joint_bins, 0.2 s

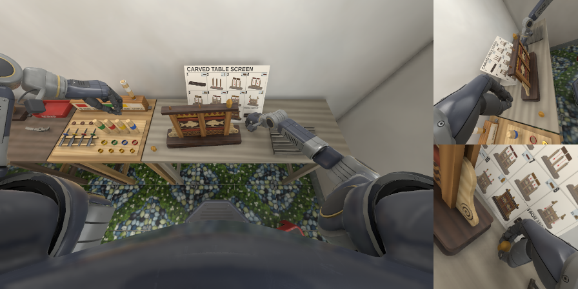R joints 49 49 -93 70 47 -38 7, 568 -191 18, 0 0 -100, 92 39 0, 13, tips 15 32 124, 24 59 126, 6 60 125, -10 40 64, -21 39 58. L joints 81 73 -67 88 105 -86 -51, 443 359 308, 4 -7 -100, -56 83 -9, 0, tips 15 -44 124, 24 -52 126, 6 -53 125, -10 -41 61, -21 -41 55. Torso joints 646. Base. Head 0 62. Camera 98 1 708, 47 0 -88, 0 -100 0

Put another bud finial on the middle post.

131 132 131 139 127 118 132 0 128 129 128 128 127 128 128 127 128 128 128 126 128 128 127 128 128 128 128 128 128 128 1 128 128 128 128 128 128 128 128 128 128 128 128 128 128 128 128 128 128 128 128 128
